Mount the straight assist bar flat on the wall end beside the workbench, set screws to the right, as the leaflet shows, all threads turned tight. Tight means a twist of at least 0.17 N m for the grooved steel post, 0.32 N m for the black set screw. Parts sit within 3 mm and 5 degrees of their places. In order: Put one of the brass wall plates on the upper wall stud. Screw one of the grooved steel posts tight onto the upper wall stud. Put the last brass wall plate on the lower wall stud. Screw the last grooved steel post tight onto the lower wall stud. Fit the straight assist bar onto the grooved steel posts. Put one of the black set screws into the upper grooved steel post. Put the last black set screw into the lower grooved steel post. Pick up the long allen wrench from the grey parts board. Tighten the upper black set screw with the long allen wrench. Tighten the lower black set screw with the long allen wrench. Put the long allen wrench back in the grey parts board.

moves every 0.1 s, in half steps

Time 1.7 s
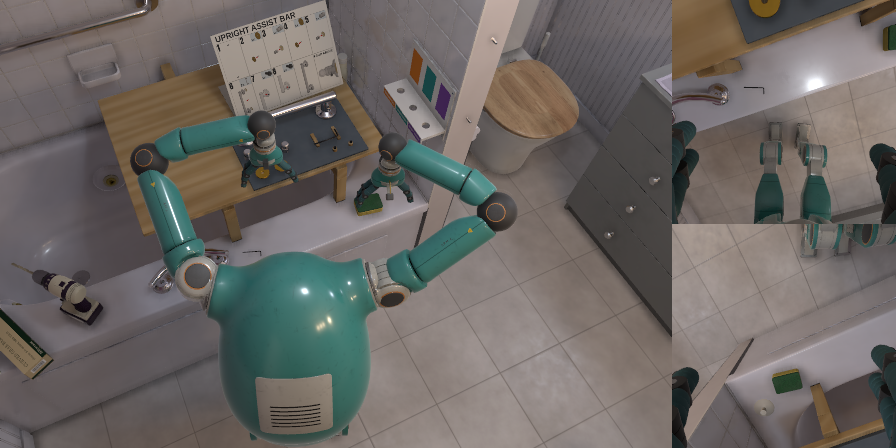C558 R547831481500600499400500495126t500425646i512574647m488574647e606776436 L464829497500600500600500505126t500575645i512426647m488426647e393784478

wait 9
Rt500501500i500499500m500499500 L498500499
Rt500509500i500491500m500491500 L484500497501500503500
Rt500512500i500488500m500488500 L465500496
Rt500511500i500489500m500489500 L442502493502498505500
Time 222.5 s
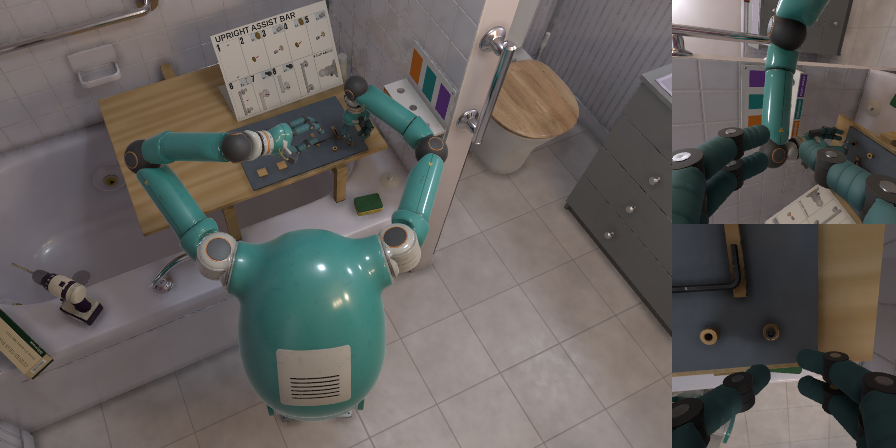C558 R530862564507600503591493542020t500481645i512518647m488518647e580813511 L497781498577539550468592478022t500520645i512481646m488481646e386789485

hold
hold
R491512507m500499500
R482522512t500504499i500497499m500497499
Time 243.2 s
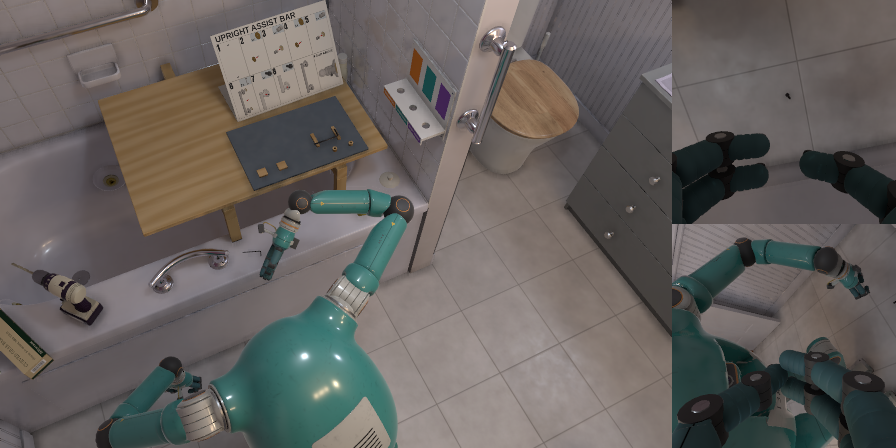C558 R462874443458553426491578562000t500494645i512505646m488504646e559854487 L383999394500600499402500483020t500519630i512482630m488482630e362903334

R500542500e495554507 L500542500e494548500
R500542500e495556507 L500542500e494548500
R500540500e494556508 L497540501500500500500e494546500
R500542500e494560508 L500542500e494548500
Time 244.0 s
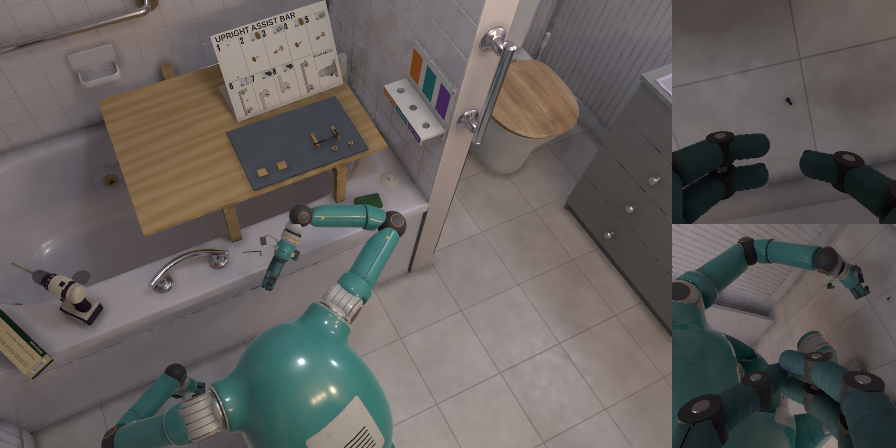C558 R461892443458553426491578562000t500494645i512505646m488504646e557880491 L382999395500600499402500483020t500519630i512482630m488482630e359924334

R502540501e492562510 L500538500e492546499
R501540498e489566511 L500540500e492548499
R501542498e487568510 L499542502e494548500
R501540498502498501500e487566510 L499540502e496546498
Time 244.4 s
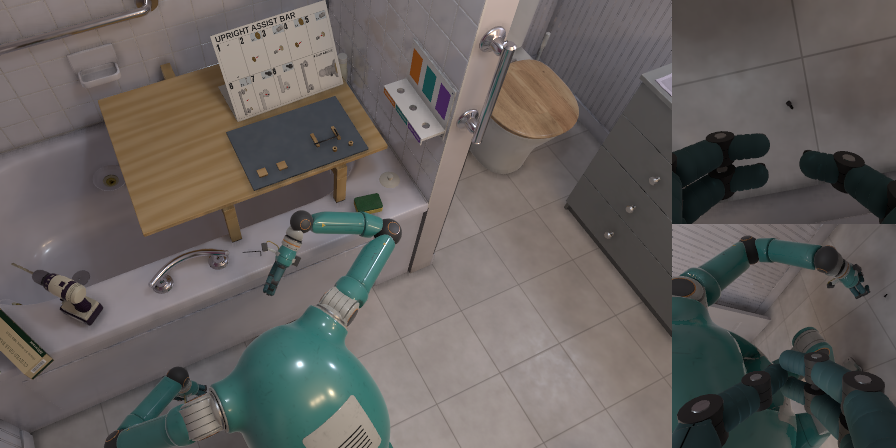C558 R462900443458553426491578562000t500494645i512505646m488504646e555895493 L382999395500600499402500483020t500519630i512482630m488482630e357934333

R500536500e488560508 L497536501e496542498
R500532500e491556507 L498532499e495538496
R503528499e491550507 L500526500e495536496
R503520499500500500500e491542507 L500520500e495528496
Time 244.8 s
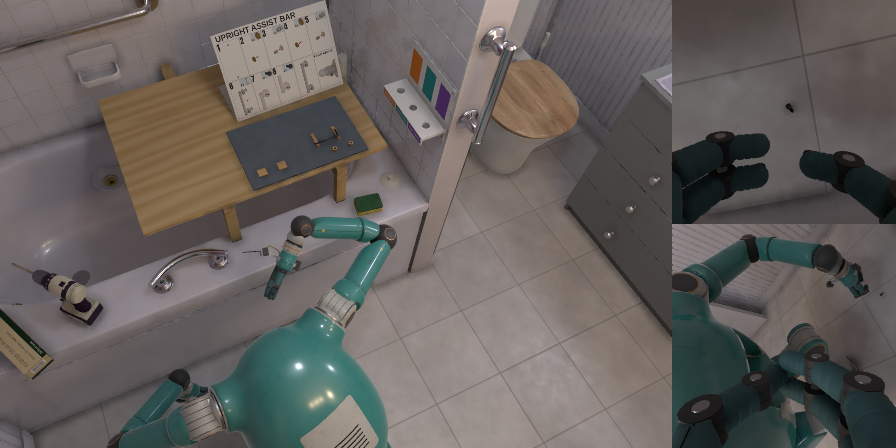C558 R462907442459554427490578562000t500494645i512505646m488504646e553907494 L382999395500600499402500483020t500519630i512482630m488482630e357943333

R501510498e491530505 L500512500502500501500e499516497
Re495514502 Le502506496
R500502500
hold
hold
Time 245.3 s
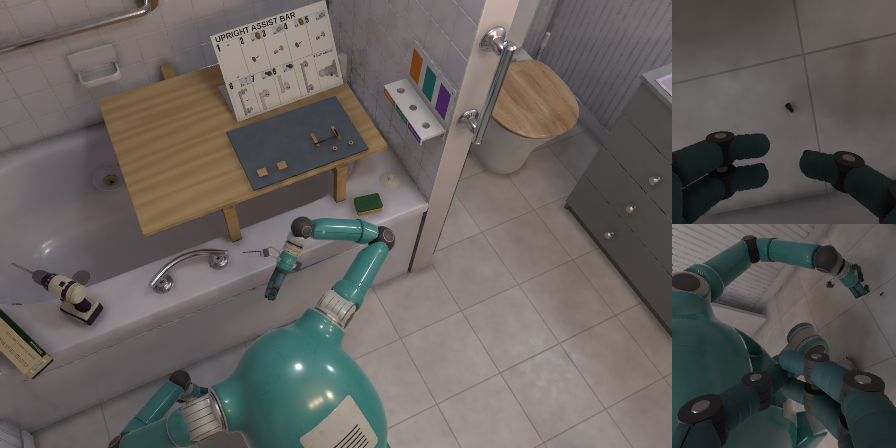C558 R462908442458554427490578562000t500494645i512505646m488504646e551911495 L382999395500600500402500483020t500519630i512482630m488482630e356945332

hold
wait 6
L498522499500498500500
L498546499500494500500
L498570495500488500500
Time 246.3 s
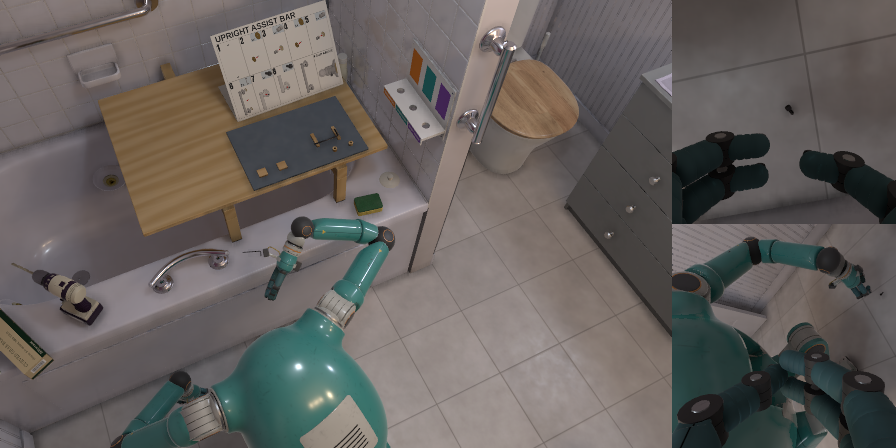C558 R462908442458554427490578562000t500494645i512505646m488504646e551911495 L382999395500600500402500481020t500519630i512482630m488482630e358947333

L496584494500486500500
L494582493500488500500
L495572496502490501500
L497560497501492503500
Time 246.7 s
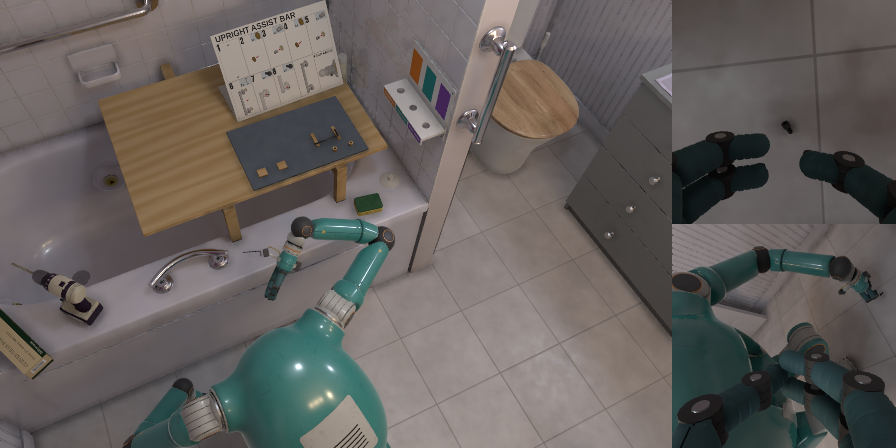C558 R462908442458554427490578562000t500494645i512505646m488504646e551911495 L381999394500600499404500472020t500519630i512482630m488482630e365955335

L498548499
L500540500
L500532500
L500518500
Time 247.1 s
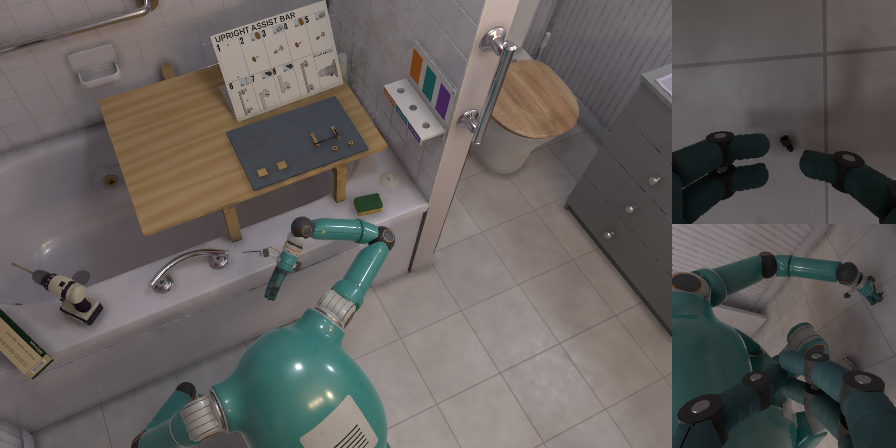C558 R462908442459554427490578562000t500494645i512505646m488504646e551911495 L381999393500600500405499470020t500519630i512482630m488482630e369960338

hold
hold
hold
hold
L499516502
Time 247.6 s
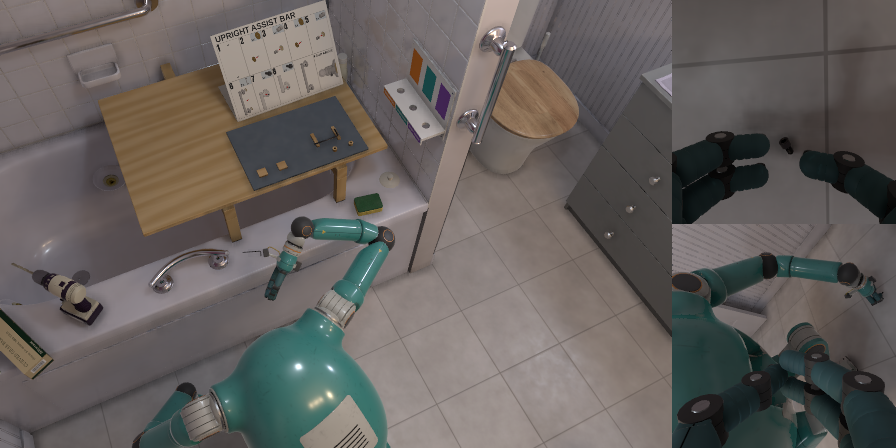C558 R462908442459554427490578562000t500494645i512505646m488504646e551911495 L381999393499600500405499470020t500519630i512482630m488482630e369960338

L497532501500502500500
L499532502
L499524502
L500520500
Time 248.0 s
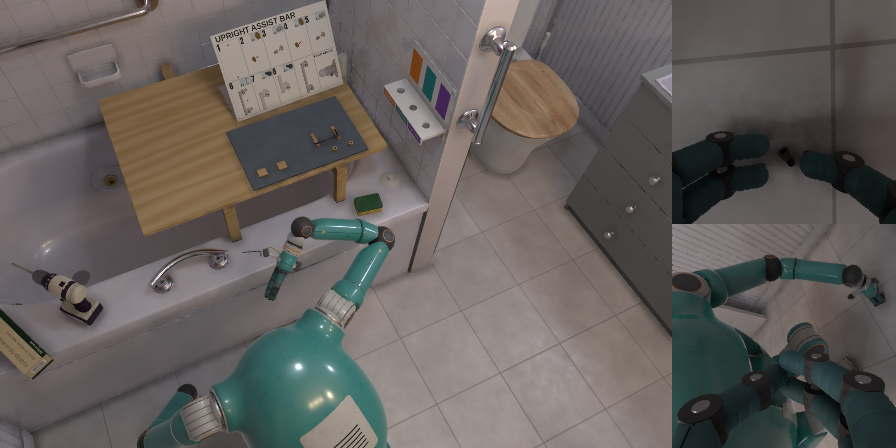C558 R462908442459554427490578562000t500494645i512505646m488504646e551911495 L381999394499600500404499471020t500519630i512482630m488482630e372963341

L498520499
L500512500
hold
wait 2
L501502498
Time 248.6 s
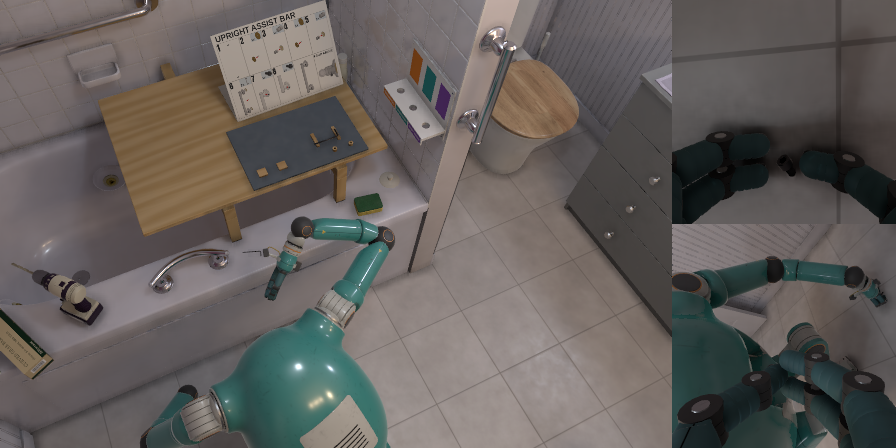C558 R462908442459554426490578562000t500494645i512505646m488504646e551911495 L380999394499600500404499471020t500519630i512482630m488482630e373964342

hold
L500504500
hold
hold
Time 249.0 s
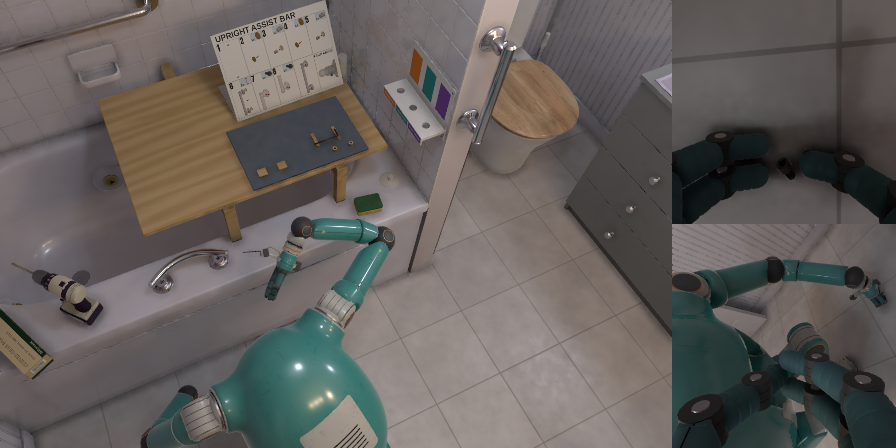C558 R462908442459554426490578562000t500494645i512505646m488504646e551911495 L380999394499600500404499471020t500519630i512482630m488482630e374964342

hold
Lt500494500i500505500m500505500
hold
Li500505500m500505500
Lt500496500i500505500m500505500
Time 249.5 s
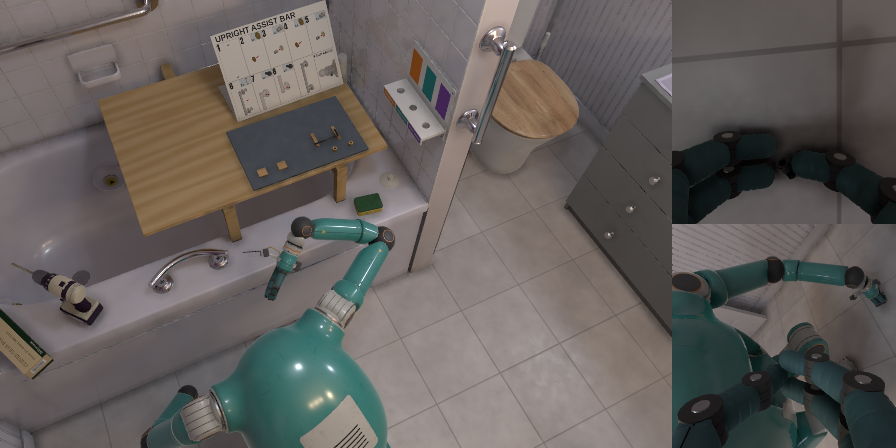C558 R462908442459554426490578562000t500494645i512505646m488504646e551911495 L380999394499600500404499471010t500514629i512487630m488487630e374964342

Li500505500m500505500
Lt500497500i500505500m500505500
Lt500497500i500505500m500505500
Lt500501500i500505500m500500499
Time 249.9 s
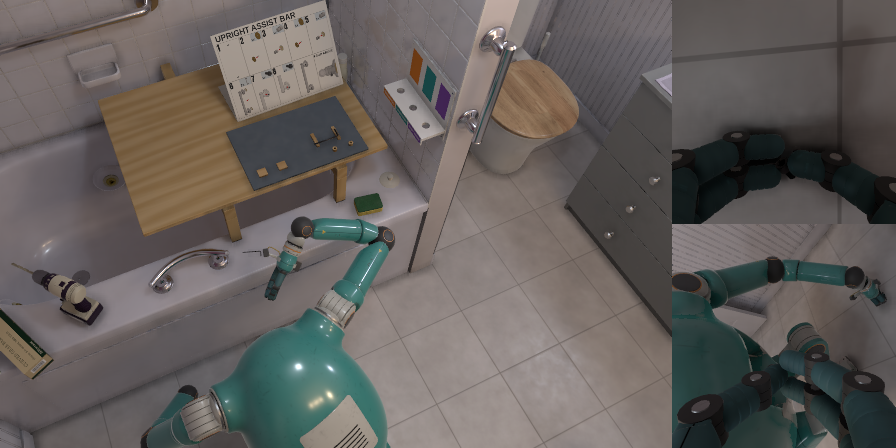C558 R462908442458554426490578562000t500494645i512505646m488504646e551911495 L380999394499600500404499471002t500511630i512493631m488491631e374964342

Lt500500498i500500499m500501499
L500502500t500498497i500500498m500502498
Lt500497498i500500499
L500502500t500497499m500503499
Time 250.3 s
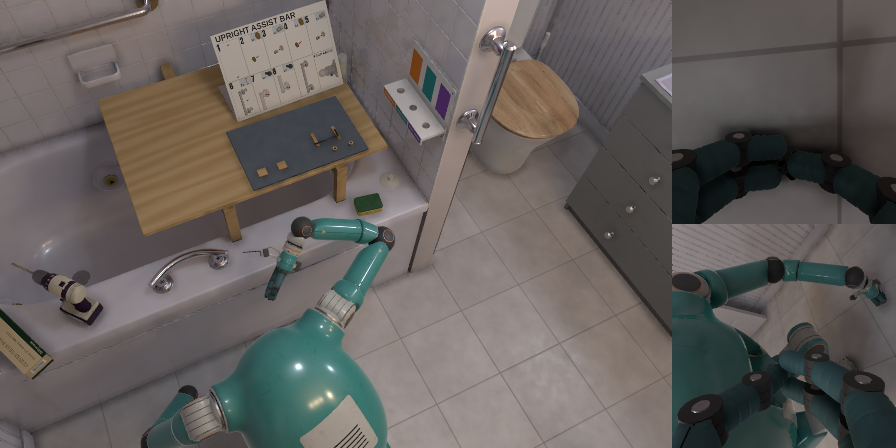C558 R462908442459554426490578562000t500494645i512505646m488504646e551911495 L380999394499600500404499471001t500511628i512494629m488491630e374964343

L500504500
hold
hold
hold
hold
L500502500
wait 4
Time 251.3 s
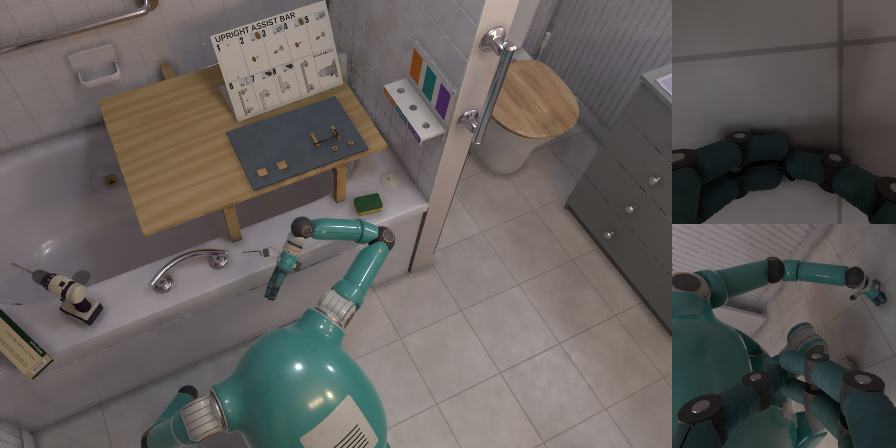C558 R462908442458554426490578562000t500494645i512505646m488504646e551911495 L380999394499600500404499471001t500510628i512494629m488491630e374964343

L500498500
L500496500
L500492500
L500490500
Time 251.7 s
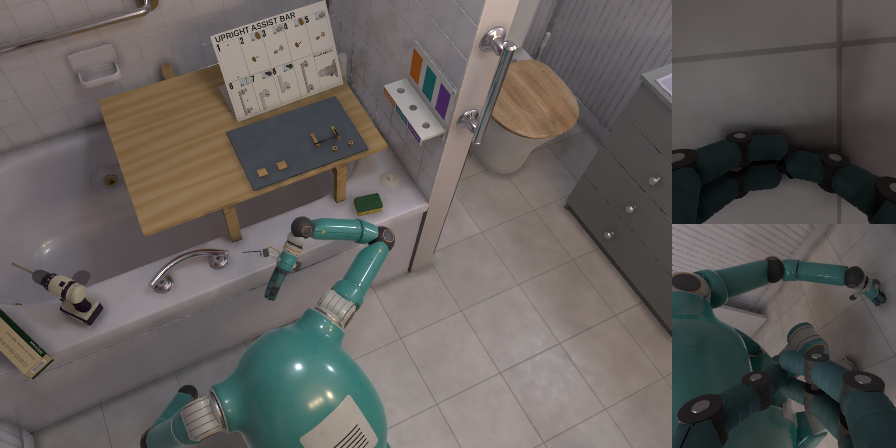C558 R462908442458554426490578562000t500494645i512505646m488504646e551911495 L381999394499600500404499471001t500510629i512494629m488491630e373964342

L500486500t500499500m500503499
L500484500
L500484500
L500482500m500502499
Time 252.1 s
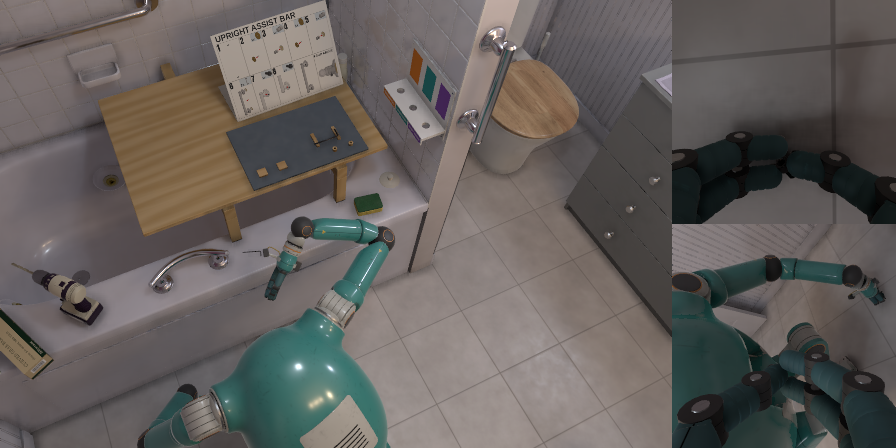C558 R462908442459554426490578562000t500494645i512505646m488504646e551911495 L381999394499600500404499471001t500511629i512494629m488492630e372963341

L498482499
L500482500
L502484501
L500484500
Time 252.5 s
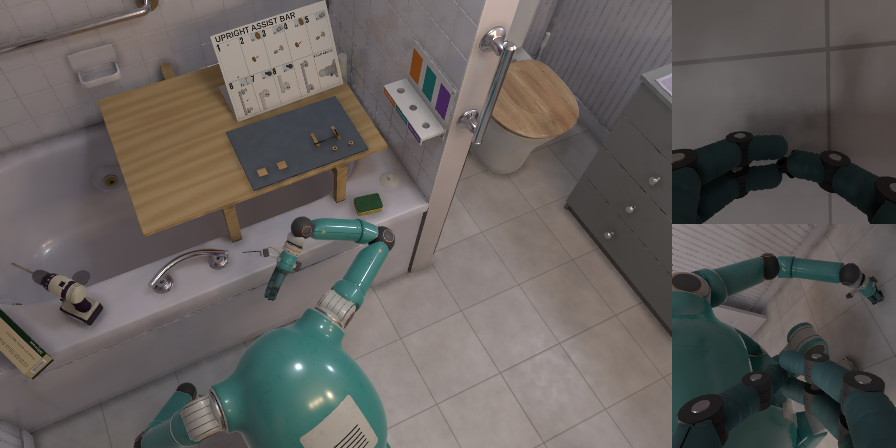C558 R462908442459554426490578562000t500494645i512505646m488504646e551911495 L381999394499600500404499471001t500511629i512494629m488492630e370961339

hold
hold
hold
hold
L499482502
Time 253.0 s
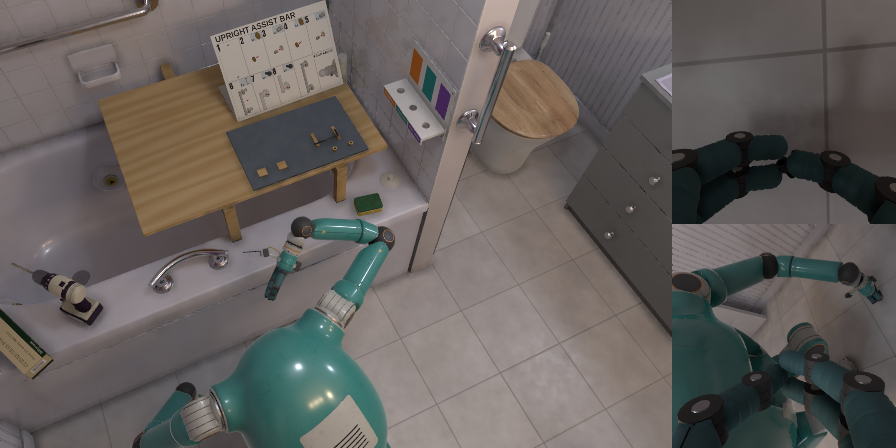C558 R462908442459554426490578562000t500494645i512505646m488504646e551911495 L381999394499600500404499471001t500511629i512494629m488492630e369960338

L499464502
L500458500
L500456500
L498454499
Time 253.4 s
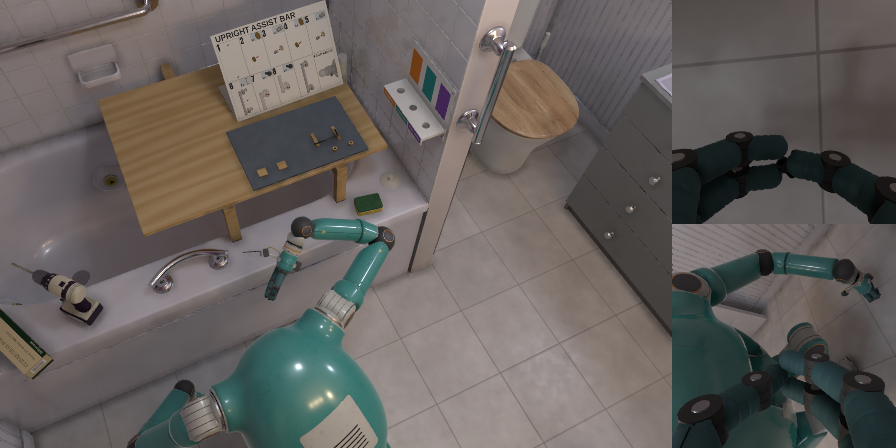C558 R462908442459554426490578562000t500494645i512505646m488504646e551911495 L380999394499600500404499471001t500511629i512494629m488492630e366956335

L500456500
L502456501
L500456500
L500454500
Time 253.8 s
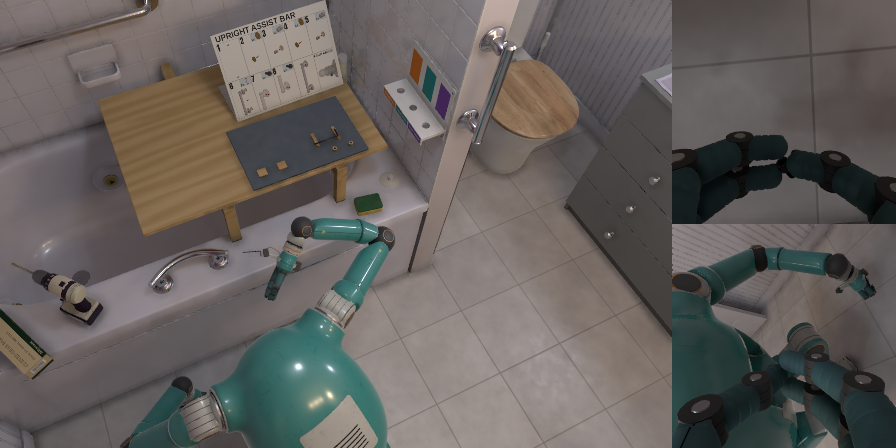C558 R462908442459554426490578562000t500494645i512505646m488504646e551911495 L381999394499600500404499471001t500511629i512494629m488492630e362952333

L499454502
L499456502
L500458500
L500462500
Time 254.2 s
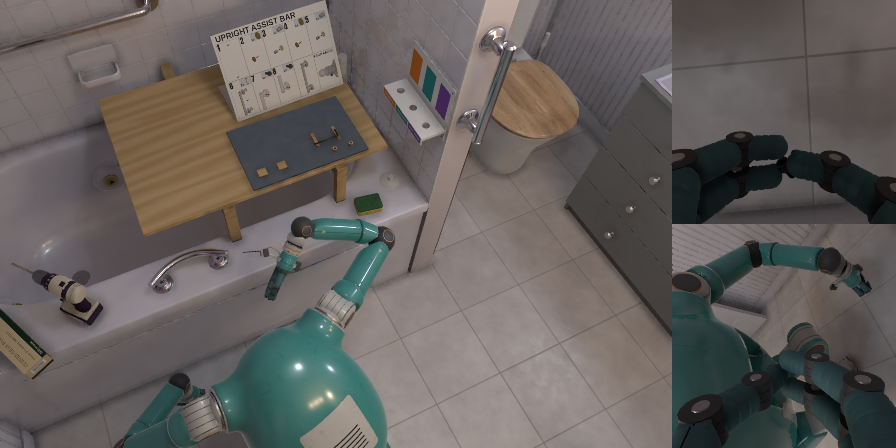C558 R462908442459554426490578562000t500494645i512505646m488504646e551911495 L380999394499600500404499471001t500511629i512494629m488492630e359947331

L500468500
L500482500
L500494500
hold
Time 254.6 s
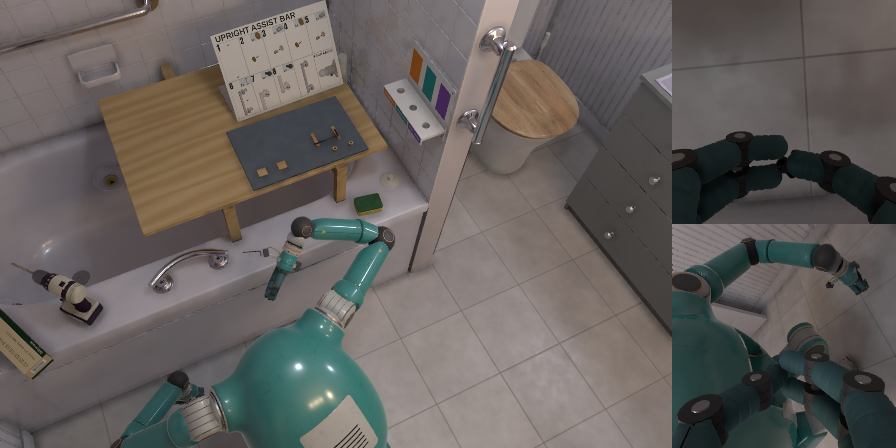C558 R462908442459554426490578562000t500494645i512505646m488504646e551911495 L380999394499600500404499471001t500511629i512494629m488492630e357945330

hold
hold
R500496500 L500496500
R500488500e496498500 L500488500e500488500
R501480498e494494500 L500480500e503480497
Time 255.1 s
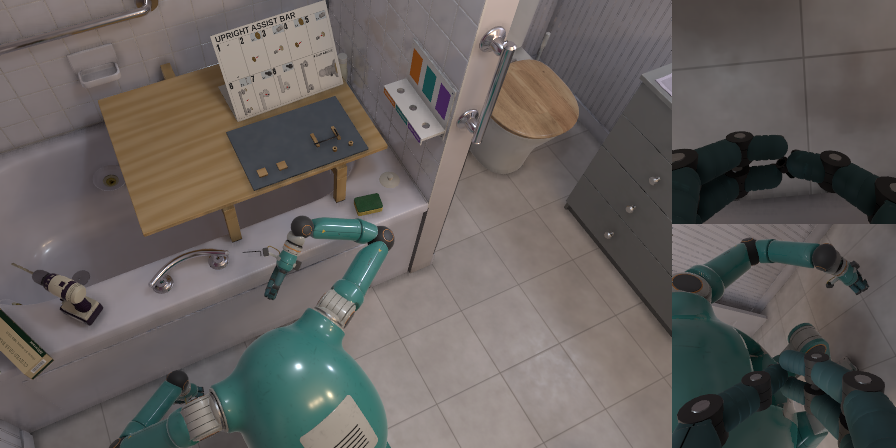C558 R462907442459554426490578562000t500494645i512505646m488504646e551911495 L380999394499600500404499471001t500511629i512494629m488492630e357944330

R501472498e494484498 L500472500e506474496
R500464500e497472497 L500464500e507468494
R500456500e497464497 L499456502e507460494
R501448498502500501500e497458497 L499448502e507454494
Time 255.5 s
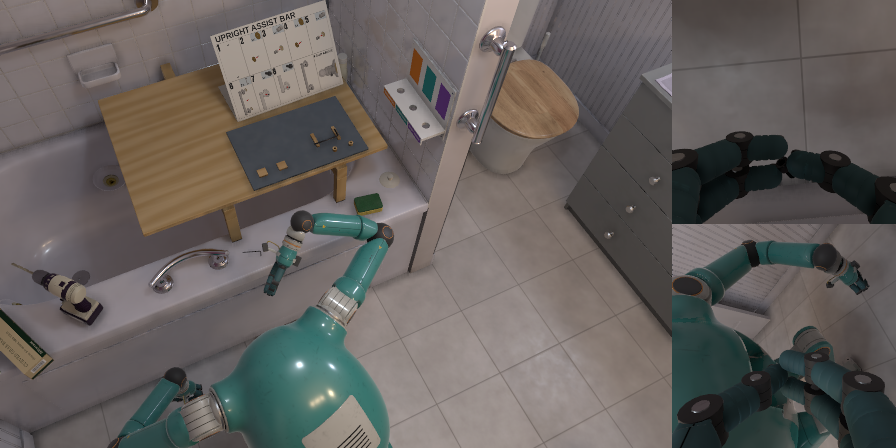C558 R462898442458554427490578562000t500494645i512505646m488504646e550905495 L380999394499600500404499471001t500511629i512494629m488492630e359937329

R501444498e497454497 L499444502e507450494
R502448501e498454495 L500448500e507450494
R500452500e500458494 L500454500500500500500e508452497
R500456500e501458492 L500456500e510454498
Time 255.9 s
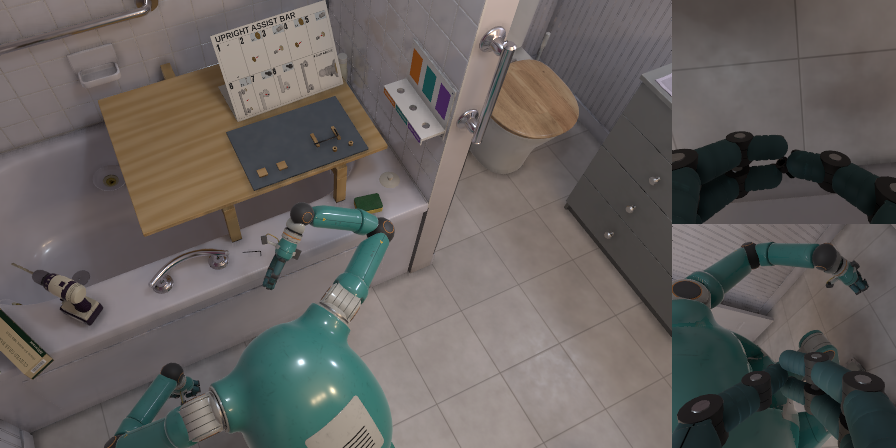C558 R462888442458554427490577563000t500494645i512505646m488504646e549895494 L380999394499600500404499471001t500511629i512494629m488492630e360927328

R500458500e501458492 L500456500e510454496
R500458500e501460492 L500458500e510454498
R500456500e501458492 L499458502e510454498
R500458500e501458492 L500458500e510456498
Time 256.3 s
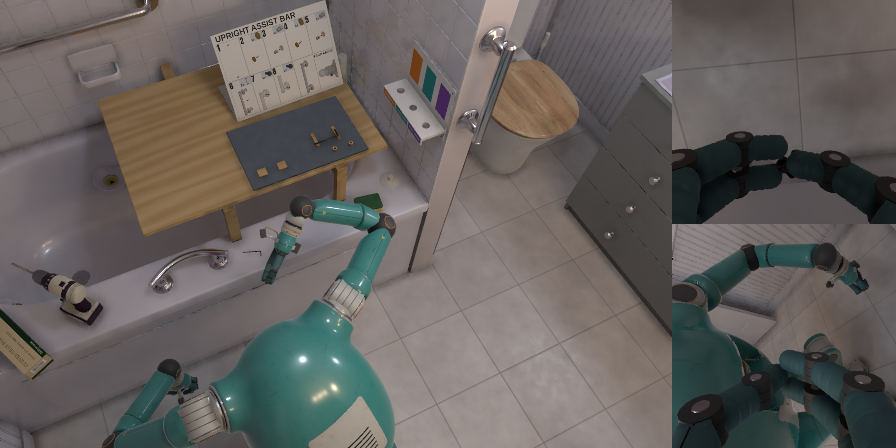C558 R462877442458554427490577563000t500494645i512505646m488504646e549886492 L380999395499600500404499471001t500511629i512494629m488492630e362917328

R500458500e500460494 L500458500e508456497
R499458502e499462493 L500460500e508458497
R499460502e500462494 L499462502502500501500e510458498
R500460500e500462494 L500460500e508456497
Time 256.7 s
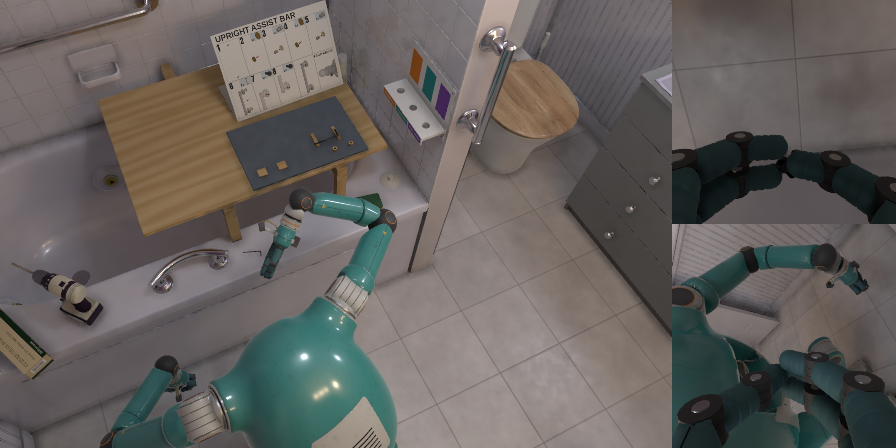C558 R462868442458554427490577563000t500494645i512505646m488504646e549877491 L380995395499600501404499471001t500511629i512494629m488492630e364907327

R500460500e500464494 L500460500e507458499
R498462499e500464494 L500462500e507460499
R498460499e498464495 L500460500e507460499
R500460500e499464493 L500460500e507460499
